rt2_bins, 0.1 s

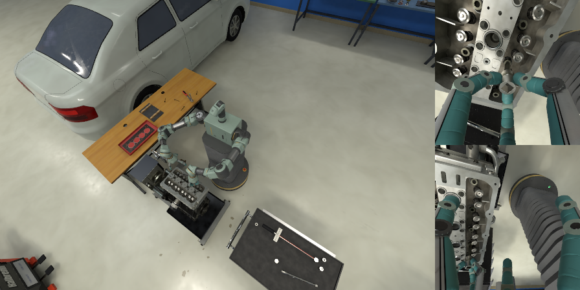R 461 -234 1024, -13 9 -99, -95 27 15, 142, tips 0 -82 147, 71 41 147, -71 41 146. L 528 -5 962, 17 -1 -98, -64 -76 -11, 18, tips 0 18 146, 16 -8 146, -13 -7 145. Base. Camera 758 556 2515, -37 -33 -87, -55 83 -9

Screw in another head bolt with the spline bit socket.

0 128 128 128 128 128 128 0 128 128 128 128 128 128 128 128 128 128 128 128 135 128 91 248 128 129 129 130 127 129 126 127 129 128 128 128
